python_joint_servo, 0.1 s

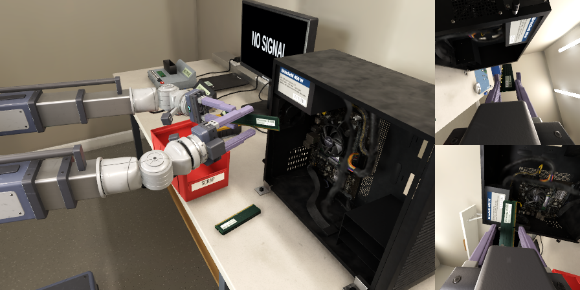R joints 13 31 31 106 -25 -19, 732 -222 275, 97 21 12, 13 -5 -99, 49. L joints -12 89 103 96 -57 -9, 714 -174 270, 35 -93 9, -13 5 99, 32. Torso joints 558. Camera 396 -778 622, 36 77 -53, 90 -43 -1
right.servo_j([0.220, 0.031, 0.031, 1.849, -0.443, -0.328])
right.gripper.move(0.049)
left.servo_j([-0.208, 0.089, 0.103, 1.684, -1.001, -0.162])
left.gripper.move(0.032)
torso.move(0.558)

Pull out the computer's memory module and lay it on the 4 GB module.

right.servo_j([0.220, 0.031, 0.031, 1.843, -0.443, -0.320])
right.gripper.move(0.010)
left.servo_j([-0.208, 0.089, 0.103, 1.685, -1.001, -0.163])
left.gripper.move(0.000)
